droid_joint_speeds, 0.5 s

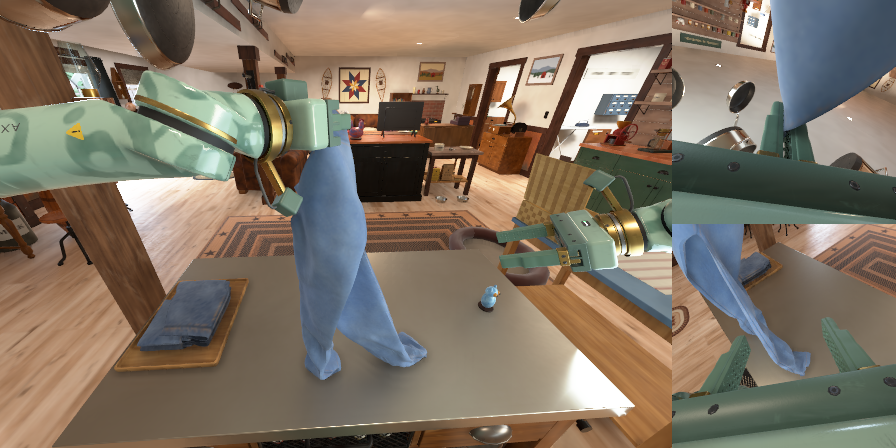R joints 83 84 -73 102 155 -62 -39, 472 -331 1276, 45 77 -46, 86 -50 0, 77. L joints 117 33 -87 116 48 -53 -81, 502 -29 1485, 76 -64 -4, 64 76 -9, 4. Torso joints 452. Base. Head -3 29. Camera 124 -5 1523, 88 -5 -48, -5 -100 0

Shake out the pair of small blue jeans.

[0.00, 0.00, 0.00, 0.00, 0.00, 0.00, 0.00, 0.30, 0.00, 0.00, 0.00, 0.00, 0.00, 0.00, 0.00, 1.00, 0.000, 0.000, 0.000, 0.000, 0.00, 0.00]
